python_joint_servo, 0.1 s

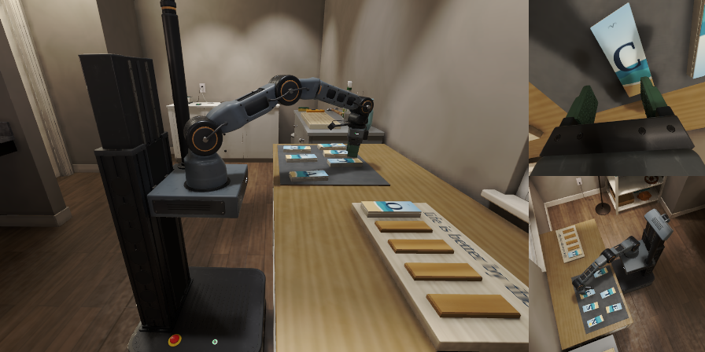R joints -23 59 49 2 75 34, 617 245 876, -6 1 -100, 21 98 0, 68. Torso joints 435. Base. Camera 298 -788 1183, -5 92 -38, 100 5 -1
arm.servo_j([-0.404, 1.025, 0.851, 0.034, 1.313, 0.602])
arm.gripper.move(0.068)
torso.move(0.435)
base.move(0.000, 0.000, 0.000)

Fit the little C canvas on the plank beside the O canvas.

arm.servo_j([-0.438, 1.067, 0.801, 0.019, 1.307, 0.478])
